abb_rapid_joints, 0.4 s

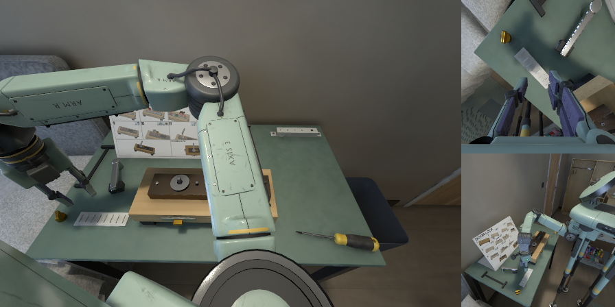R joints -27 110 -84 103 -68 92 62, 299 470 129, 0 -2 -100, 94 -35 0, 38. Torso joints 605. Base. Head 22 48. Camera 229 29 533, 62 25 -74, 37 -93 0
MoveAbsJ [-26.5,110.5,-83.5,103.1,-67.9,92.0,61.5], vmax, fine, tool0;
g_MoveTo 38.4;
Set_torso [605.5];
Set_base [0.0,0.0,0.0];
Set_head [22.0,48.1];

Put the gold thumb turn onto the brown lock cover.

MoveAbsJ [-41.7,108.3,-90.9,88.6,-71.8,89.6,64.8], vmax, fine, tool0;
Set_base [-0.1,-0.1,0.0];
Set_head [21.8,48.0];
